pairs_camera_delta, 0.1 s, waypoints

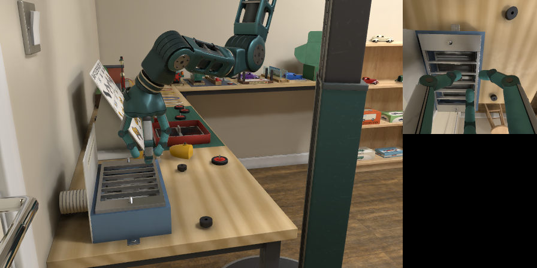R -125 44 806, 0 95 30, 96 8 -27, 40, tips 0 -28 153, 25 14 152, -25 14 152. Base. Camera 401, 0 -95 -30

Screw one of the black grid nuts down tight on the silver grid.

position x=+47 y=-15 z=+72 rotation rx=+0.2 ry=-6.7 rz=-2.3 grip=-1 thumb thumb_x=+0 thumb_y=+0 thumb_z=+0 index index_x=+0 index_y=+0 index_z=+0 middle middle_x=+1 middle_y=+0 middle_z=+0 | base forward=-1 left=+0 turn_left=-0.1
